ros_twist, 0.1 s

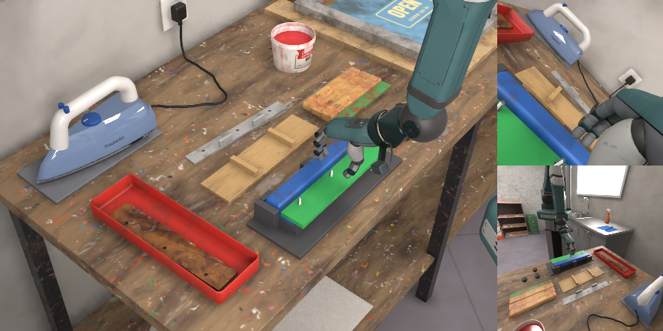R 459 297 92, 19 9 -98, 77 60 20, 44, tips 15 17 124, 21 76 125, 4 76 126. Base. Camera -442 640 955, 72 -14 -67, -20 -98 -1

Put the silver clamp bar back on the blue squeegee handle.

twist: {linear: {x: 0.160, y: 0.144, z: 0.032}, angular: {x: 0.02, y: 0.15, z: -0.06}}
gripper: {position: 0.028}
thumb: {thumb_x: 0.000, thumb_y: 0.030, thumb_z: 0.000}
index: {index_x: 0.000, index_y: -0.010, index_z: 0.000}
middle: {middle_x: 0.000, middle_y: -0.010, middle_z: 0.000}
cmd_vel: {linear: {x: 0.000, y: 0.000}, angular: {z: 0.00}}
